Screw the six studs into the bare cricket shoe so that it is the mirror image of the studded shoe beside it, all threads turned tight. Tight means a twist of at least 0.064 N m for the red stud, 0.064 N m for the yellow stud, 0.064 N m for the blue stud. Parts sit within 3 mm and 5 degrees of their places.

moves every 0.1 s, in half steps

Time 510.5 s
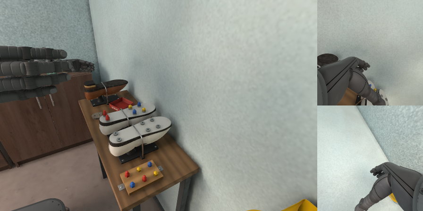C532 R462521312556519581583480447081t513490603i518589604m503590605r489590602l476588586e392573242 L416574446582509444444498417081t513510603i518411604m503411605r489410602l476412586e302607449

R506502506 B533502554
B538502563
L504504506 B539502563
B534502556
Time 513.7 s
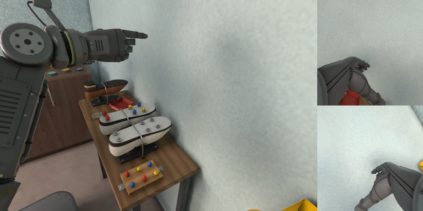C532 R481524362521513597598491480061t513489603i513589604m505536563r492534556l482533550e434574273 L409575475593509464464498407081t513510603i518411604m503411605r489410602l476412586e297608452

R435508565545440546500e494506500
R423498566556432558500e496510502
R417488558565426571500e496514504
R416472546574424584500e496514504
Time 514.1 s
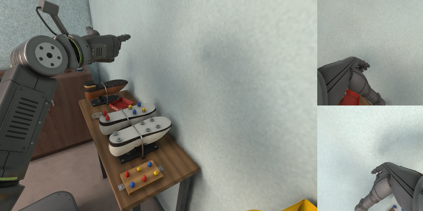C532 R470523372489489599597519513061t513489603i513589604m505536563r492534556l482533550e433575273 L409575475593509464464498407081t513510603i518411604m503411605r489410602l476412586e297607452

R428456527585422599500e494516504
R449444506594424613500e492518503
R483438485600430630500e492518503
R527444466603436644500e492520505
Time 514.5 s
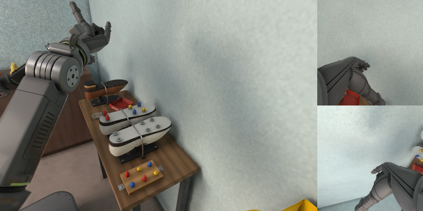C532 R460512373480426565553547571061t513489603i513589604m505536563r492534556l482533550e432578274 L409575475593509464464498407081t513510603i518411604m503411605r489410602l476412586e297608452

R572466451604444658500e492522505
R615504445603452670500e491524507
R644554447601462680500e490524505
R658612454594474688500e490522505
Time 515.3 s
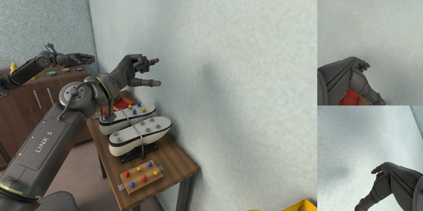C532 R502550359600499501499468595061t513489603i513589604m505536563r492534556l482533550e429585275 L409575475593509464464498407081t513510603i518411604m503411605r489410602l476412586e297607452

R503760512527506673500e510496505
R485722515513504651500e524480504
R475682512506502631500e534468507
R467644506501504616500e536462505
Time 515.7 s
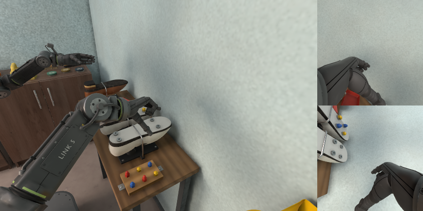C532 R501585361574568502526470592061t513489603i513589604m505536563r492534556l482533550e431584276 L409575475593509464464498407081t513510603i518411604m503411605r489410602l476412586e297608452

R460616499500504604500e532464504
R456588493499506592500e528466502
R457566491500506580500e524472504
R459548491501506566500e518476501
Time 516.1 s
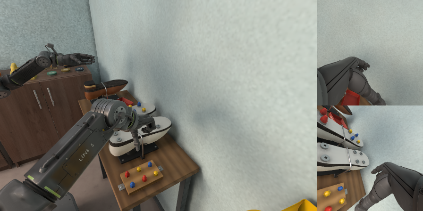C532 R492604361524597500541490590061t513489603i513589604m505536563r492534556l482533550e435578277 L409575475593509464464498407081t513510603i518411604m503411605r489410602l476412586e296607452

R465532491500504554500e516480503
R471522492499502540500e510486501
R480512494500502528500e508490503
hold
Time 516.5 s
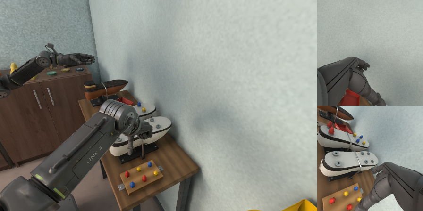C532 R487608360502600500544499590061t513489603i513589604m505536563r492534556l482533550e437576277 L409575475593509464464498407081t513510603i518411604m503411605r489410602l476412586e296607452

hold
hold
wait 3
R496498498
R494496498
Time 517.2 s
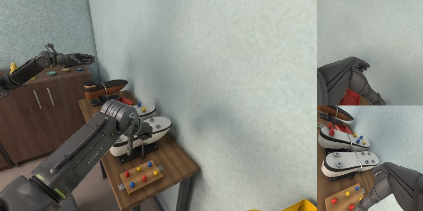C532 R487608360500600500545500590061t513489603i513589604m505536563r492534556l482533550e437575277 L409575475593509464464498407081t513510603i518411604m503411605r489410602l476412586e296607452

hold
R496498500
hold
hold
R498524500t500501500i500499500
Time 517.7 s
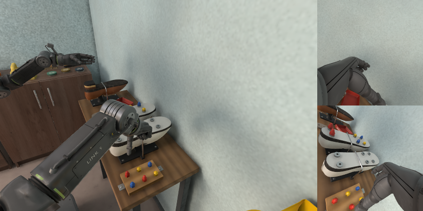C532 R487608360500600500545500590061t513489603i513589604m505536563r492534556l482533550e437575277 L409575475593509464464498407081t513510603i518411604m503411605r489410602l476412586e296607452

R498552500t500506501i500494501
R498590498t500511501i500489501
R498610498t500515501i500485501
R498602500t500513500i500486500
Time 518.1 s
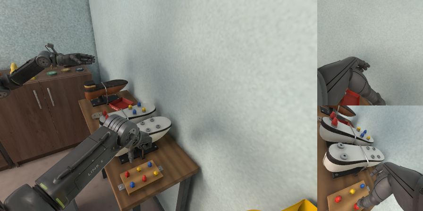C532 R487622359500600500545500590041t513502605i513575605m505536563r492534556l482533550e435580278 L409575475593509464464498407081t513510603i518411604m503411605r489410602l476412586e296607452

R498580500t500512500i500487500
R498546500t500513500i500488500
Rt500506500i500496500
Rt501515498i501487498m500500498r500500498l500500498
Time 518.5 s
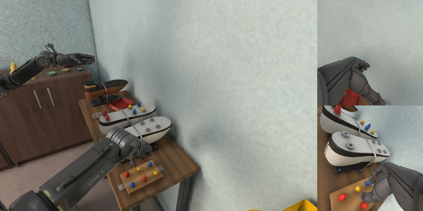C532 R487630360500600500544500590023t513514605i513563605m505536563r492534556l482533550e433585279 L409575475593509464464498407081t513510603i518411604m503411605r489410602l476412586e296607452

Rt500501500i500497500m500500499r500501500l500500499
Rt500502500r500500501
Rt500505499i500495499r500500501
Rt501518495i502483495m500500498r500500498l500500498
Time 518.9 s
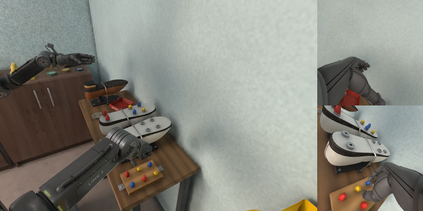C532 R487630360500600500545500590016t513519604i513559605m505536562r492534556l482533549e433585279 L409575475593509464464498407081t513510603i518411604m503411605r489410602l476412586e296607452

Rt500501500i500499500m500500501r500500499l500500501
R498510500500502500500t499495502i499507502r500500501l500500501
R498530504500506500500t499490503r500500501
R498550506500510500500
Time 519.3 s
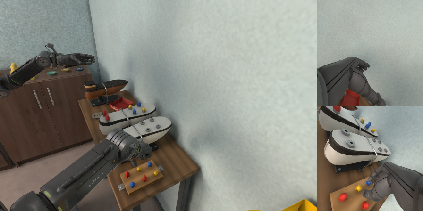C532 R487631360500600500545500589014t513521604i513558605m505536562r492534555l482533550e432586279 L409575475593509464464498407081t513510603i518411604m503411605r489410602l476412586e296607452

R498562506500512500500
R498560504t500502500i500498500
R498548500
R496532500t500507500i500495500
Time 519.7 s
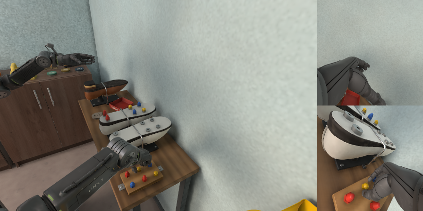C532 R487642360500600500550500587014t513521605i513558605m505536562r492534555l482533550e430591282 L409575475593509464464498407081t513510603i518411604m503411605r489410602l476412586e296607452

R498516500500498498500i500495500
R498506500500496498500t500505500i500495500
Rt500505500i500494500
R498494500500496500500t500504499i500496499
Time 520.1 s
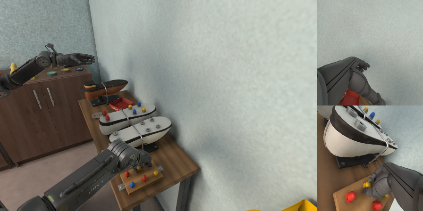C532 R486643360500600500549500587006t513526605i513553606m505536562r492534555l482533550e430592282 L409575475593509464464498407081t513510603i518411604m503411605r489410602l476412586e296607452

R498486500t501509497i501492497m500500498r500500498l500500498
R498468500500496500500t501510497i502491497m500500497l501500498
R498442498500494500500t501510497i502491497r500500497
R498412498500482500500m500500497l501500498
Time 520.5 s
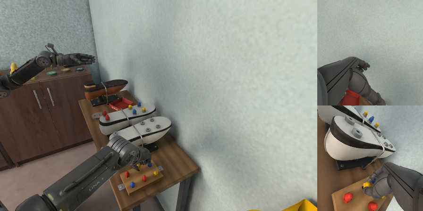C532 R486638360500600500546500589004t513528604i514552605m505537560r492534553l483533548e431590281 L409575475593509464464498407081t513510603i518411604m503411605r489410602l476412586e296607452

R498384500500466500500m500500497r500500498
R499366508500452500500r500500498l500500498
R502358522500442500500
R508368549500436500500m500500497r500500498l500500498e570466553
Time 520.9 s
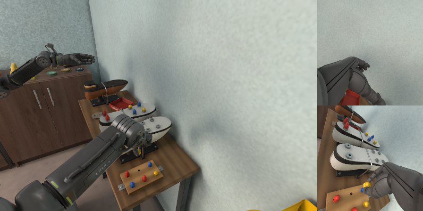C532 R487620361500600500527500596004t513528604i514552605m506537557r492534551l482533546e437580280 L409575475593509464464498407081t513510603i518411604m503411605r489410602l476412586e296607452

R516390579500432500500e583478591
R524420608500432502500r500500498l500501498e591484623
R528450629500432502500m500500498r500501498e589482647
R531472641502432500500e582472661
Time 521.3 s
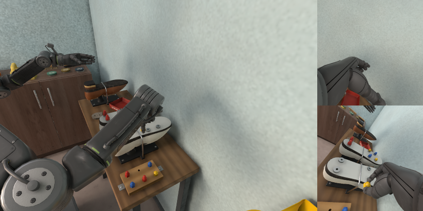C532 R490606376499600499490501600004t513528604i514552605m506537554r492534549l482534544e451577297 L409575475593509464464498407081t513510603i518411604m503411605r489410602l476412586e297607452

R531484647502432498500e573452670
R529494643502438496500m500501499r499501499l500501499e559438669
R528504635500450496500e542432666
R524514608500466496500e523442640
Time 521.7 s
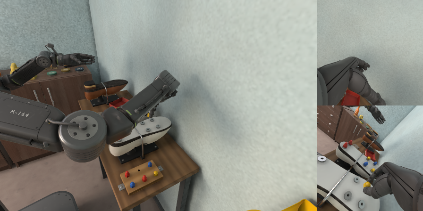C532 R496606402499600499453500588005t513528604i514552605m506538553r491535548l482535543e461569323 L409575476593509464464498407081t513510603i518411604m503411605r489410602l476412586e296608452

R517522571500480496500e509462597
R509522537e502478552
R503516512502498498500e500488520
Re502490506
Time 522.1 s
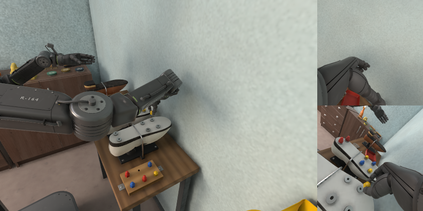C532 R498609408500600500448500585005t513528604i514552605m506538553r491535547l482535543e462564335 L409575476593509464464498407081t513510603i518411604m503411605r489410602l476412586e296608452

hold
hold
hold
hold
R498514500t502511497i501489497r500501499e500496504
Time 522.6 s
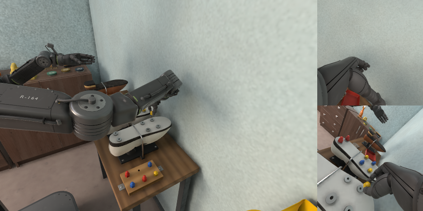C532 R498609409500600500448500586005t513528604i514552605m506538553r491535547l482535543e463563335 L409575476593509464464498407081t513510603i518411604m503411605r489410602l476412586e296607452

R498526500t502512496i501488496e500496506
R498534500e499500508
R498532500
R498526500
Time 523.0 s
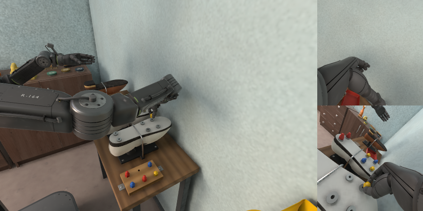C532 R498614409500600500448500586004t513528604i513552605m506538553r491536547l482535543e463563336 L409575476593509464464498407081t513510603i518411604m503411605r489410602l476412586e296608452

R498520498500502500500
R498512498500506500500
R496504498500518500500
R498502498498556500500
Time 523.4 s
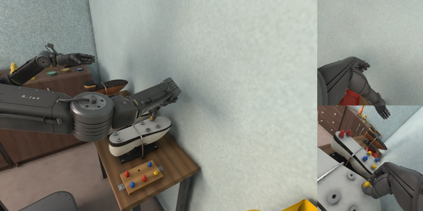C532 R498616409500600500451500587005t514527604i513551605m506538553r491536547l482535543e462564335 L409575475593509464464498407081t513510603i518411604m503411605r489410602l476412586e296608452

R498502498498598498500
R498502498500630498500
R496502498502642498500
R496502498504644500500
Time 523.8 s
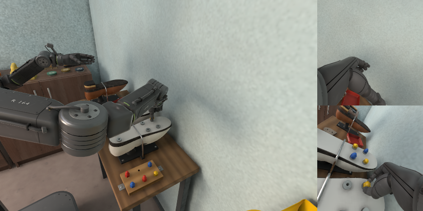C532 R498616408501600497509503600004t514528604i513552605m506538553r491536547l482535543e463562322 L409575475593509464464498407081t513510603i518411604m503411605r489410602l476412586e296608452

R496502500506644500500
R496500500506646498500
R498500500504650496500e503508544
R498500500502652496500e504500575
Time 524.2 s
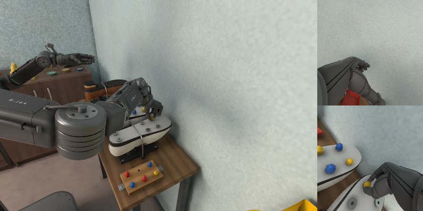C532 R497616408498600499577502564004t513528604i513552605m506538553r491536547l482535543e463561321 L409575476593509464464498407081t513510603i518411604m503411605r489410602l476412586e296608452

R498502502502652496500e508466607
R498502502500630496500e506434609
R498500500498602496500e502422604
R500498498498564496500e498436576
